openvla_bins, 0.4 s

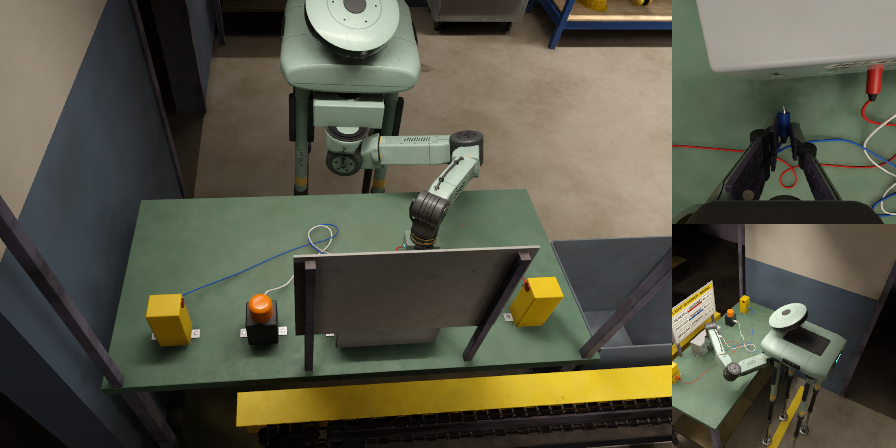R 205 138 1343, -5 71 70, -100 -3 -4, 14. Base. Camera 1187, 5 -64 -77

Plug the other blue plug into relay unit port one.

132 145 124 129 120 118 0 128 128 128
